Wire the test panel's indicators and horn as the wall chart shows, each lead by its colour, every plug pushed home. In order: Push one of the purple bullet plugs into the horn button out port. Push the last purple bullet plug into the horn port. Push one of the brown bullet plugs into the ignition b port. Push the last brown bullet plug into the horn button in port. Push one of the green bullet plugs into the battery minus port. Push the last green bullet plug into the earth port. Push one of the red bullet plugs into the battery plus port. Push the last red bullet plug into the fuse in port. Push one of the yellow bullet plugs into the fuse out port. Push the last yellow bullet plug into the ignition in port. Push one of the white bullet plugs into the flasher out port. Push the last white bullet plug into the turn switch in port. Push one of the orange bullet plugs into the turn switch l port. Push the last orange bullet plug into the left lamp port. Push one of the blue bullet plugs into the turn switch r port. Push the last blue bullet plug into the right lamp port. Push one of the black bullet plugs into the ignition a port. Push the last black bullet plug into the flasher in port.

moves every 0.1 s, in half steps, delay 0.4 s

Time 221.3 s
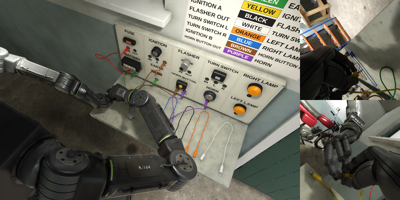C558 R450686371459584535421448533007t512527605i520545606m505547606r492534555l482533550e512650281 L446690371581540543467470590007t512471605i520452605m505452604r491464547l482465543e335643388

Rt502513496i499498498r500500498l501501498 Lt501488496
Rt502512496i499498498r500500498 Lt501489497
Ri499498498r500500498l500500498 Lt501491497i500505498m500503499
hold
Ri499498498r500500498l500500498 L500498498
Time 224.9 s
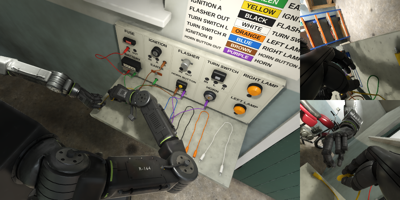C558 R451685370459584535421448533004t513528604i520543606m506546605r491536547l482535543e513649280 L436692371565560546453484587021t513477604i520444605m505444605r491466555l482467550e327644385

R511494491498500498500 L491512509453456530500
R511494491498500498500 L491512509453458530500
R511494491498502498500 L493514509453458530500
R511494491 L493514509455458530500
R509496493498500498500 L493516509458462526500
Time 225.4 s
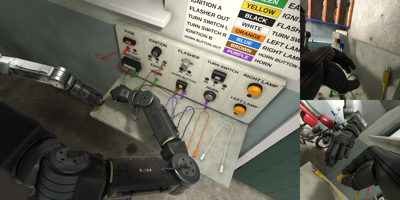C558 R454684368460585533421449534004t513528604i520543606m506546605r491536547l482535543e514648278 L432696373535586536429499570021t513477604i520444605m505444605r491466555l482467550e329645385

R507496493 L493518507466468521500
R506496495 L492522505477478514500
L494520503487488509500
hold
hold
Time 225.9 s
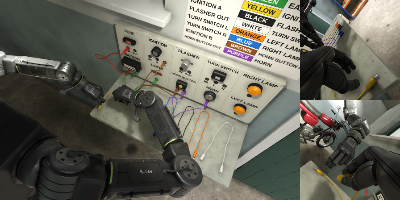C558 R457684367461586532421451535004t513528604i520543606m506546605r491536547l482535543e515646277 L430699374509599513412502547021t513477604i520444605m505444605r491466555l482467550e333646386

hold
hold
L498508498
L496518498500496500500
L496530498500492500500e499508494
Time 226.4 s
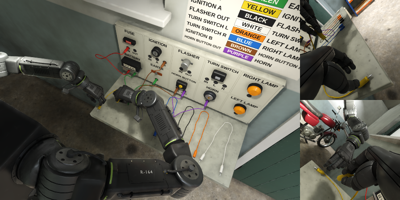C558 R458683366461587532420451535004t513528604i520543606m506546605r491536547l482535543e515646276 L429703375500600500407500536021t513477604i520444605m505444605r491466555l482467550e335647386

L496538498500488500500e497512492
L496542496502490500500e501514492
L498540498
L498532498
L498524498t500498500i499503500m500503500
L498514498t500496500i500505500m500505500
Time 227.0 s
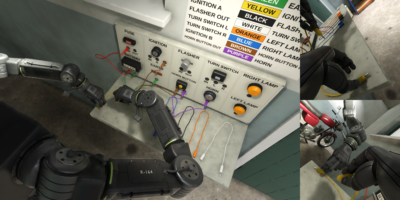C558 R458683366461587532420451535004t513528604i520543606m506546605r491536547l482535543e515646276 L428706375499600500406500533021t513477604i520444605m505444605r491466555l482467550e334649385

L500508498i500505500
L500504498t500496500i500505500m500505500
Lt500497500i500505500m500505500
Lt500497500i500505500m500505500
L496504498500500500500t500501500i500506500m500505500
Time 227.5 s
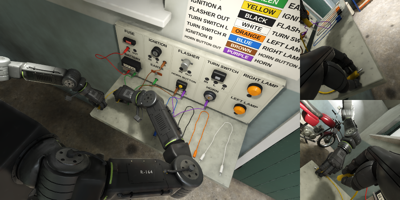C558 R458683366461587532420451535004t513528604i520543606m506546605r491536547l482535543e515646276 L428714375499600500404499530017t513476604i520446605m505446605r491466555l482467550e335651384

Rt502511497i499497498 Li499507499m500500499
L496502498t500496499i499503499m500502499
L496496498t501490497i499503498m500503498r500500499l500500499
R498498500 L496486500t501485496i499504498m500506498r500500497l500500498
R503488512503498494500 L498468500i499506498m500506497l501500498
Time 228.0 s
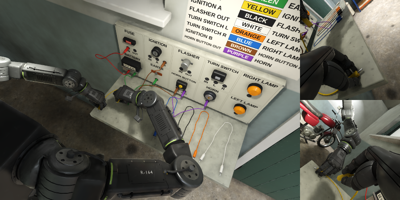C558 R458683366461586532420451535004t513528604i520543606m506546605r491536547l482535543e515646276 L428714375500600500404500530010t513473605i520450606m505452606r491466555l482467550e335651384

R506478522509496483500e506480526 L498448500m499507497l501500498
R507470532517490466500e509468537 L496422500504502498500r500500498l501499498
R503468534524484452500e512458545 L494402503510506495500r500500498
R501468534529480441500 L492398503521514488500r500500498l500500498
R501472532530480435500 L490408503533522483500
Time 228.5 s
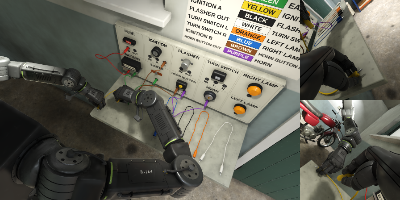C558 R458683366461587532420451535004t512528605i520543606m506546605r491536547l482535543e515646277 L428713375500600500404500530007t513472604i520452606m506452605r491466554l482467549e334651384

R501472530530480433500t502513496i499496498 L490424501540526478500r500500498l500500498
R499474528532480433500t503515495i499496497m499495498 L488438501544528476500
R499474528532480435500i499495497 L488446503544530476500
R499476530532478435500 L488450503544530476500r500499498l500499498
R501476532530478435500t502513496i498493497 L488452505544530476500
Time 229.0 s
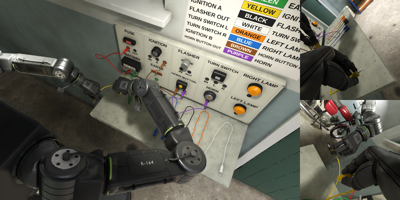C558 R460678374483589542406473521004t512528605i520543606m506546605r491536547l482535543e517638285 L427696376504600508406501534007t513472604i520452606m505453605r492466551l482466546e330643386

R503478534530480435500m500494497 L486454505544528476500
R503478532532480435500 L485456507544528476500
R503480534532480435500 L485458509544530474500
R503480534532480433500 L485458509546530474500r500499499
R505482534532480433500 L485460511546530474500
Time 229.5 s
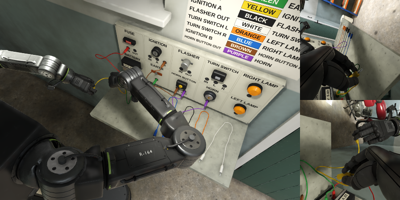C558 R461673381516577562402517505003t513530604i521545606m505546606r491536547l482535543e517632294 L426683378525590535416503554007t513472604i520452606m505453605r492466548l482466544e322638385

R505484534530480435500 L485460513546528476500
R507486533530478435500 L483460516546528476500
R509486537530478435500 L484460518546528476500
R512488541530480435500 L482462518544530476500
R517488551529482441500 L480458522540528478500
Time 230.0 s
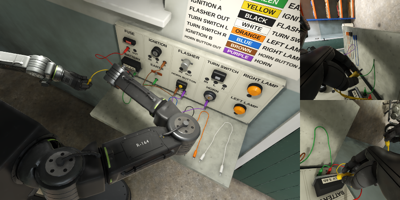C558 R463667390537544582423564500003t513530604i521545606m505546605r491536547l482535543e514629302 L424672381552565555431496572007t513472604i520452606m505453605r492464547l482465543e313633382

R521490558524484452500 L478456526534522481500e478428496
R525494556515490468500 L480458528525514486500e482440496
R522498546t501512496i497492497 L486464525515506491500e488460495
R517500529503498494500 L491476515e496480496
L496486504504502498500
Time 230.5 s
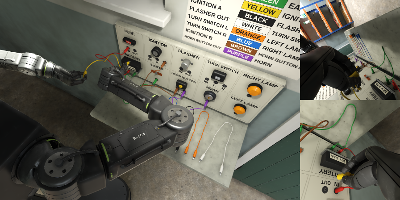C558 R465663399535507593460591509003t513530604i521545606m505546605r491536547l482535543e511629308 L420663385574536557446481582007t513472604i520452606m505453605r492464547l482465543e305624378

hold
hold
hold
hold
hold
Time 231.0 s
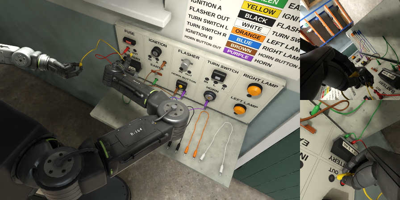C558 R468662409531495595473595514003t513530604i521545606m505546605r491536547l482535543e509628312 L418656390579524556449476582007t513472604i520452606m505453605r492464547l482465543e302615377

hold
R502500496
L504500496
hold
hold
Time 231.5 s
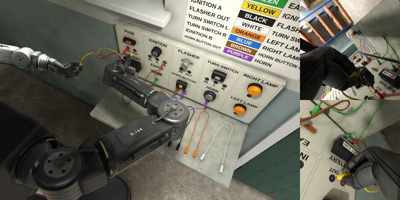C558 R469662409531495595473595514003t513530604i521545606m505546605r491536547l482535543e509628312 L418656390579524556449475583007t513472604i520452606m505453605r492464547l482465543e302615377

hold
hold
hold
R504498504496498502500
R509496509494494503500i497491496
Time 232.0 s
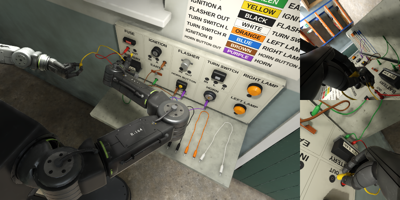C558 R469662409531495595473595514003t513530604i521545606m505546605r491536547l482535543e509629312 L418656389579524556449475583007t513472604i520452606m505453605r492464547l482465543e302615377

R509496511
R509496509
R507498507t502508498i498493497m500495498
R507498507500500502500
R507498509
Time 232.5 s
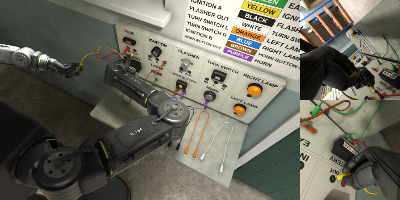C558 R469662409531497595472595512003t513530604i521545606m505546605r491536547l482535543e509628312 L418656389579524556449475583007t513472604i520452606m505453605r492464547l482465543e302615377

R507498509i498494498m499496498
R507498507
Rt502510497 L500498498
Rt502512496i498493497
Rt502513496i498492497m500496498
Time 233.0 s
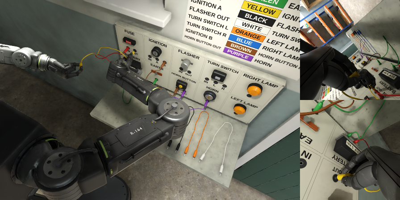C558 R471662412529498596471595510004t513529605i520544605m506546605r491536547l482535543e509627312 L418656389579524556449475583007t513472604i520452606m505453605r492464547l482465543e302615377

R502500502m500495498
hold
hold
R507498505
R509498507t503518493i498490495m500493496
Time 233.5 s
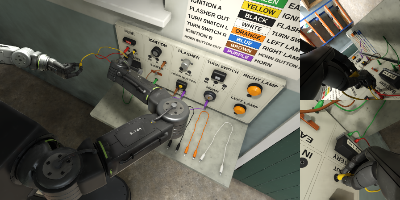C558 R471662413529499596470595510004t512529605i520544605m505546605r491536547l482535543e509626313 L418656389579524556449475583007t513472604i520452606m505453605r492464547l482465543e302615377

R511496511t503519493i498489495m500492496
R509496511
R511498513
R511498515
R514500519
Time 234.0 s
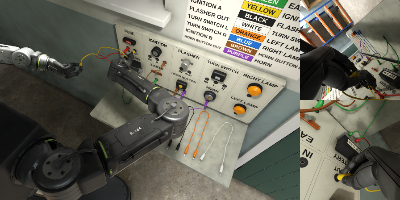C558 R472662413529499596470595510003t512529605i520544605m505546605r491536547l482535543e509626313 L418656389579524556449475583007t513472604i520452606m505453605r492464547l482465543e302615377

R514500519i496492496m500490495
hold
R509498513m499491496
hold
hold
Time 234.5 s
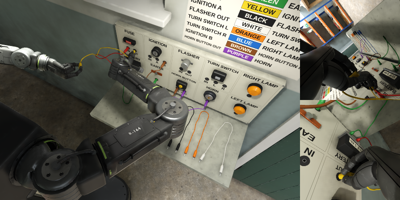C558 R472662414528499596470595510000t512531604i521541604m505546605r491536547l482535543e508626313 L418656389579524556449475583007t513472604i520452606m505453605r492464547l482465543e302616377

Rt505516493m500488494 L502500500
hold
hold
Rt506516494m500490495
R505496506t503508498i499496499m500495498
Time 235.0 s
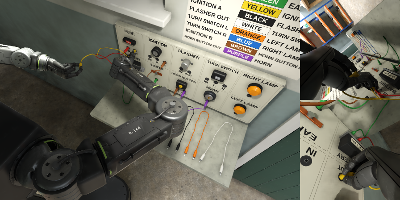C558 R473662415529499596470595510001t510532604i520542604m504548605r491536547l482535543e508626314 L418656389579524556449475583007t513472604i520452606m505453605r492464547l482465543e302616377

R500496498t499500500i500501500m499500500
R500498496t500499500m500501500
R500498496t500498500i500502500m500501500
R497498494t500498500i500503500m500501500
R495496490t500498500i500504501m500502500 Lt500488496m500507496
R488498479t501493500i501513500m500507499r500500501l500498502 L499500494
R480498458t502495500i501514500m501507498r500498505l500499502 L500504496
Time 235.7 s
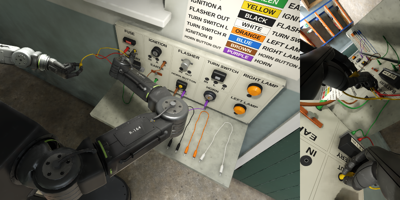C558 R473662415529499596470595510003t510530604i520543604m504549606r491536547l482535543e508626314 L418656390579524556449475583007t513472604i520452606m505453605r492464547l482465543e302615377

R464498435497502506500t502496501i499512500m501505499l501498504 L500510496
R446494413490508521500i499504501m501501500r500499503e512500481 L499516494500502502500
R434492412481514538500i499499501r500500502l500500502 L499520494500504504500
R437492425473518553500t501499500l500500501 L499522494499504506500
R445492443467520561500r500500502l500500501 L498522496499504506500
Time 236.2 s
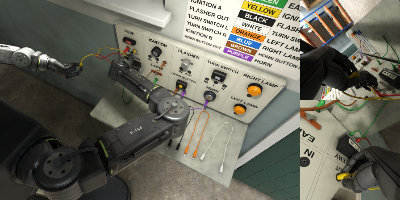C558 R472662413529499596470595510018t511524604i521553604m505556605r491535549l481534544e509626312 L418656390579524556449475583007t512472604i520453606m505453605r492464547l482465543e302615377

R452492456466522565500l500500501 L498522496499506506500
R455490464466524567500r500500502l500500501 L500522496499506506500
R455490468466524569500l500500501 L499520494499506508500
R457490470466522569500l501500501 L500520496499506508500
R457492472466522569500 L500520496501506508500
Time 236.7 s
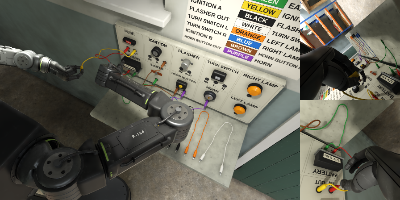C558 R460662397535520592447585502022t513523605i520556606m506557605r491534553l482533548e511626309 L418660389580526554452474584007t512472604i520453606m505453605r492464547l482465543e303618377

R458494476466522567500l501500501 L500520496501506508500
R458494478464522568500 L500520496501506508500
R458496480464522570500 L498522496499506508500
R460496482466522569500 L498522496499506506500
R463496485466524567500 L499520494499508506500
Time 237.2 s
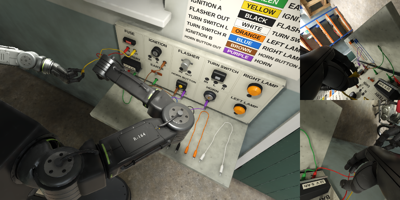C558 R451661389530557576413549497022t513522604i520556606m506557605r491534555l482533549e511628309 L417665388581531550457473586007t512472604i520453606m505453605r492464547l482465543e304619378

R463498487466524567500 L500520496499508506500
R463500489466524567500 L500520496499506508500
R461502491468522567500 L498522496499504506500
R459504494470522565500 L497522494501504506500
R455506496471520559500e481546490 L499522494
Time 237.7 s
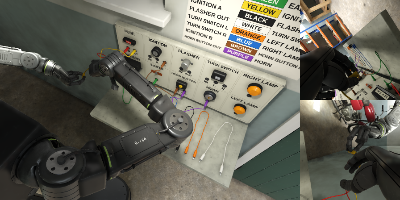C558 R441661385505584554400502506022t513522604i520556606m506557605r491534555l482533550e510634307 L417670388581535546462471588007t512472604i520453606m505453605r492464547l482465543e305621379

R452508500478516546500e480538500 L500518496
R452510504487510529500 L500512496
R462508505493504515500
R478504504 L500502498
hold
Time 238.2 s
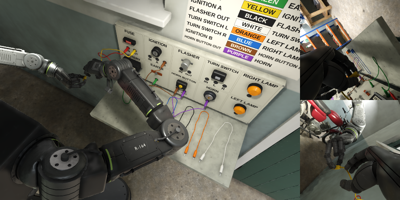C558 R431662383471589535412461527022t513522604i520556606m506557605r491534555l482533550e507644304 L417675387582539543467470590007t512472604i520453606m505453605r492464547l482465543e306622380

hold
hold
hold
R496506500
R490514505
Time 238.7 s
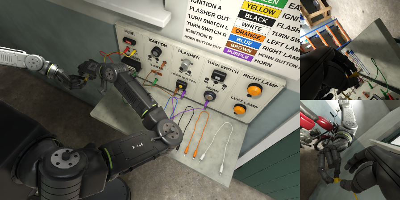C558 R424664384460587530419452533022t513522604i520556606m506557605r491534555l482533550e504647306 L417677387582539543467470590007t512472604i520453606m505453605r492464547l482465543e307623380

R487524509498500500500
R485530511496500498500
R483534512
R483534510
R487528507 L500498496
R492520505t500503500i500497500m500498500
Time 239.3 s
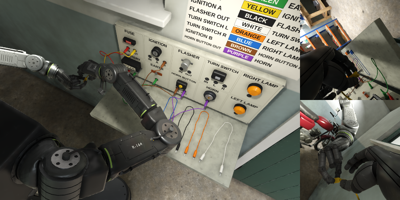C558 R423666385460587530419451533022t513522604i520556606m506557605r491534555l482533550e503649307 L417677387581539543467470590007t512472604i520453606m505453605r492464547l482465543e307623380

R496512500t500505500i500494500m500496500
R498506498m500496500
Rt500505500i500494500m500495500 Lt501487496
Rt500505500i500494500m500495500
Rt500505500i500494500m500495500
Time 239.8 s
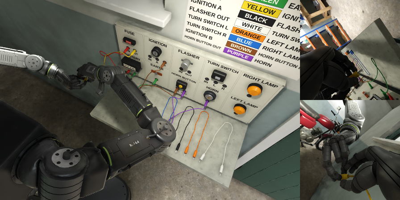C558 R420672388461587529419453534021t513523604i520556606m506556605r491534555l482533550e499651309 L417677387581539543467470590007t512472604i520453606m505453605r492464547l482465543e307623380

Rt500506499i500493499m500495500
Rt500507499i500499499m500495500
R500500498t501503499i500498499m500499500
Rt501508498i499495499m499498499
Rt502513496i498492498m499495497r500500498l500500498
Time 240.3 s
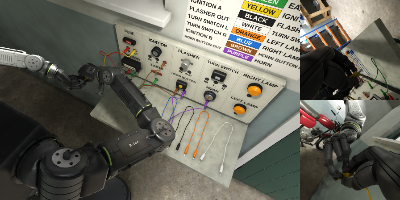C558 R420673388461588529419453534009t512527605i520547606m506549605r491534555l482533550e499652309 L417677387581539543467470590007t513472604i520453606m505453604r492464547l482465543e307623380

Rt502516495i498491497m499494497 Lt500493498i499503499m500503499
Rr500500497 Lt499500500i500501500m500500501
Ri498492497l501500498 Lt500501500i500499500m500499500
Rr500500498 Lt500501500i500498500m500498500
Rt503513496i498493498r500500498l501500498 Lt500501500i500497500m500497500
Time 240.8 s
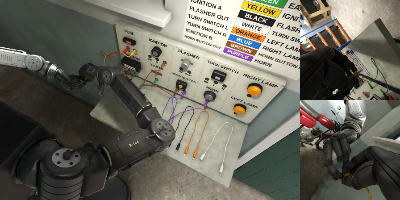C558 R420673388461588529419453534005t512528605i520545606m505547605r491534555l482533549e499652309 L417677387581539543467470590007t513473604i520453606m505454604r492464547l482465543e307623380

Rt502511497i498494498m500496499r500500498l500500498 Lt500502500i500497500m500497500
Rr500500498 Lt500505500i500493500m500492500r500500502l500500502
Rt502512496m500496498r500500498l500500498 Lr500501503l500501503
Rr500501498l500501498 Lt500501500r500502506l500502505
hold
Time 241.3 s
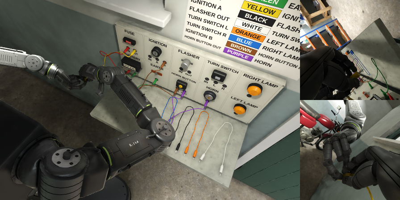C558 R420673388461588529419453534003t511529605i521544606m505546605r491534552l483533546e499652309 L417677387581539543467470590011t513475605i520451606m505452605r492464547l482465543e307623380

Ll500500503
Lr500500502l501500501
Rm500495498r500501499l500501499 L498498496r500500502l501500501
L489494491l500500501
L481490488r500500502l500500501
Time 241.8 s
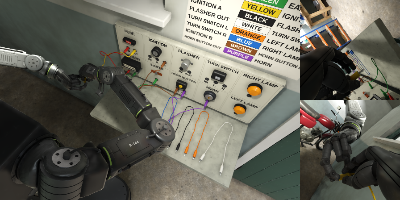C558 R419673388461587529419453534003t511530605i521545606m505547605r492534548l482534543e499652309 L417677387581539543467470590022t513479605i520444606m505444605r492466552l482467547e307623380

L474486482l500500501
R512494495502498498500 L478486484
R533490493504498496500 L493486487
R562484492509494485500 L507486491e507488507
R581478491517488466500 L519482492500500498500
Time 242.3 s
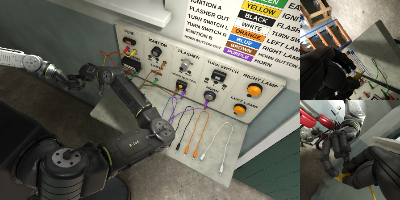C558 R420673388461587529419453534003t511530605i521545606m505547606r492535547l482535542e499652309 L415676387581539543467470590022t513478605i520444606m505443605r492466555l482467549e305623379

R587476490526484449500 L525480492500498498500
R579478489531480439500 L527478491500496496500
R570482492532478435500t503513496i498492497m500494497r500501499 L527478491502496496500
R564482492532478435500t503515496m500493497 L527478491501494494500
R562484494532478435500t503515495i497491497 L525478492501494494500
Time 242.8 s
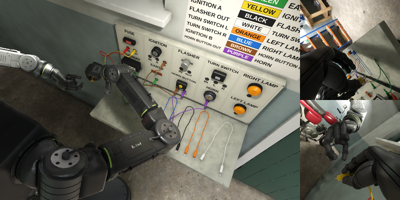C558 R430671387470589533412461527003t511530605i521545606m505547606r492535547l482535542e503649306 L414673384582539543467470590022t513478605i520444606m505443605r492466556l482467550e304620378

R562486496532478435500e524450496 L527478489501494492500
R562488496532478433500 L527478488501494492500
R562488498532478435500 L527478488501494492500e517498514
R562490498532478435500 L527478488501494492500e517510511
R560490501532478435500 L527478488501494492500
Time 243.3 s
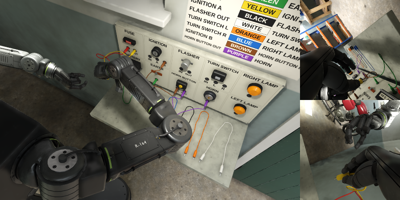C558 R446667387505585553400501508003t511531605i521545606m505547606r492536547l482535542e510638305 L420669383581536546463471588022t513478605i520444606m505443605r492466556l482467550e307619381

R560492501534478435500 L525480490501494492500
R558492503534478435500 L525478492501492492500
R559496505534478435500 L525478492501492492500
R557496507532478433500t503514495i498493497 L525478492501492492500
R559496509532478433500t503513496i498492497 L525478492501494492500
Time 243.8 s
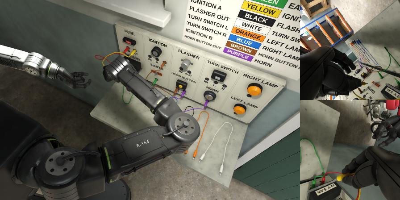C558 R458665387528564572409542498003t511530605i520544606m505547606r492536547l482535542e514630302 L425665382581531550458472586022t513478605i520444606m505443605r492466556l482467550e310620383

R559496513534478435500t503515495 L525478492501494494500
R564498518533480439500t503517495i498492497m500493497 L525478492
R569500528527482445500 L523480492502496496500
R567502534520488460500 L519482492
R553504535512492477500i497493497m499492496 L514488495
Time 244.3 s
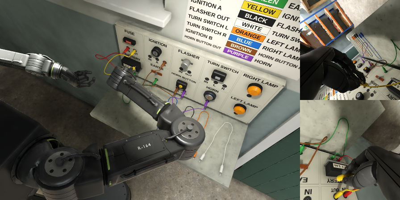C558 R473663390537523590444583501003t510529605i520542606m505546606r492536547l482535542e517628297 L431660381580526554452474584022t513478605i520444606m505443605r492466556l482467550e313628383

R535504529 L508492495
hold
Rt505514496i499495498m500493497
R500498500
hold
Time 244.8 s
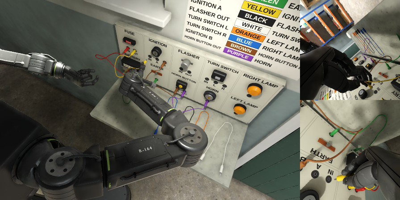C558 R485662397530497595471595512002t509529605i520541605m506547606r492536547l482535542e518628293 L435656380579524556449475582022t513478605i520444606m505443605r492466556l482467550e317632385

Rt505515496m499493497
hold
hold
hold
R498498498 L498500498
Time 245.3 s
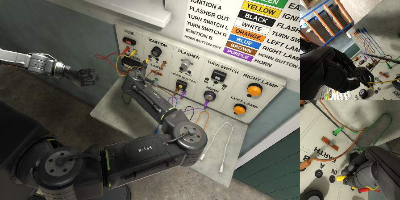C558 R487662399530497595471595512002t508529605i521540605m506547606r492536547l482535542e518628294 L436656380579524556449475582022t513478605i520444606m505443605r492466556l482467550e317632385

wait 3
R502500504494496503500
R507500507490490505500 L500498498
R507498509
R507498507
R505498508498498502500
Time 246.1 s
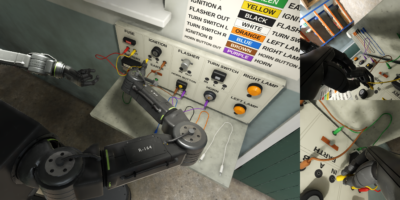C558 R487662399530497595471595512002t508529605i521540605m506547606r492536547l482535542e518628294 L436656380579524556449475582022t513478605i520444606m505443605r492466556l482467550e317632385

R507498507
R507498509
R505498512
R507498511
R507500511
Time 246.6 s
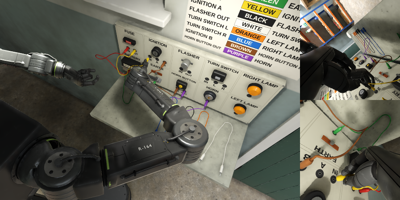C558 R488663401525502597469595506002t508529605i521540605m506547606r492536547l482535542e518625295 L436656380579524556449475582022t513478605i520444606m505443605r492466556l482467550e317632385

R507500511t506517495i497495498m499491497
Rt506518494m499491496
Rt506519494i497494498
hold
hold
